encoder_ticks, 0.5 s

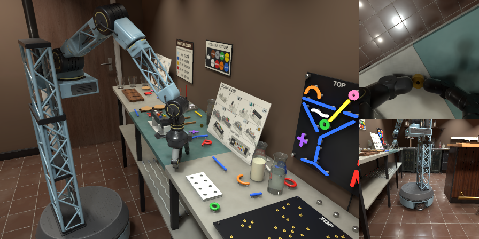R joints 79 60 12 86 -17 36 -103, 309 -708 911, 1 0 -100, 71 70 1, 15, tips 0 -22 158, 30 109 169, 0 16 160, -30 109 169. Torso joints 680. Base. Camera -292 -1566 1554, 54 76 -37, 81 -58 0
2942,2726,2183,3026,1856,2459,872,15,0,-22,158,30,109,169,0,16,160,-30,109,169,680,0,0,2048

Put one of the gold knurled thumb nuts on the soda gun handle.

2942,2662,2196,3051,1867,2500,876,1,0,-19,157,30,102,173,0,10,157,-30,101,174,680,0,0,2048
